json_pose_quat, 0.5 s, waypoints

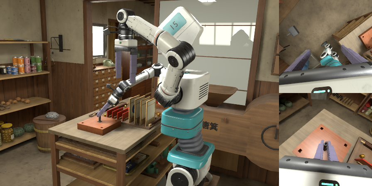R 607 61 95, 56 33 -76, 52 -85 1, 14. L 179 400 431, 0 0 -100, 87 -50 0, 128. Base. Camera -406 1291 604, 48 -85 -22, -86 -50 3
{"right": {"position": [0.607, 0.061, 0.095], "rotation": [0.089, -0.903, -0.255, -0.333], "gripper": 0.014}, "left": {"position": [0.179, 0.400, 0.431], "rotation": [0.002, 0.866, 0.499, -0.001], "gripper": 0.128}, "base": [0.000, 0.000, 0.000]}

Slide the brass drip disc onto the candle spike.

{"right": {"position": [0.605, 0.062, 0.118], "rotation": [0.093, -0.905, -0.254, -0.329], "gripper": 0.028}}
